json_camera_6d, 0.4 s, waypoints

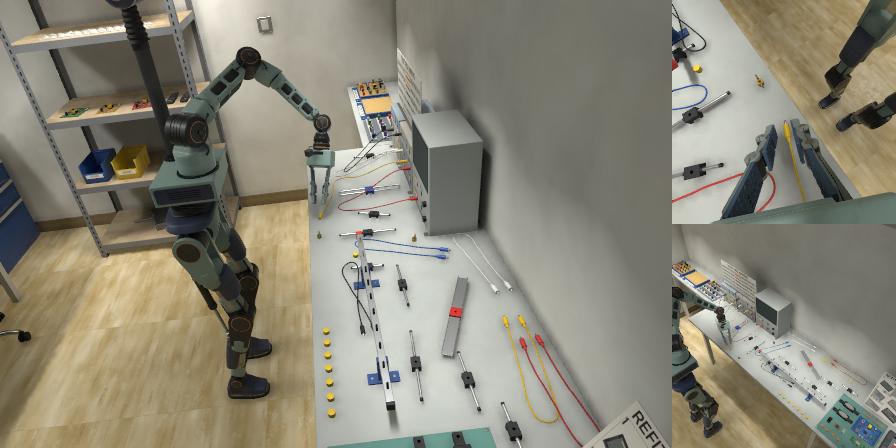R -64 -96 1832, -5 100 8, -96 -7 28, 26. Base. Camera 994, -10 -83 -55
{"arm": {"position": [-0.064, -0.096, 1.832], "rotation": [-0.287, 0.062, -0.956, -0.957, -0.070, 0.282], "gripper": 0.026}, "base": [0.000, 0.000, 0.000]}

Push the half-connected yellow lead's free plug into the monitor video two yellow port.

{"arm": {"position": [-0.063, -0.091, 1.835], "rotation": [-0.309, 0.068, -0.949, -0.949, -0.084, 0.303], "gripper": 0.026}, "base": [0.000, 0.000, 0.000]}
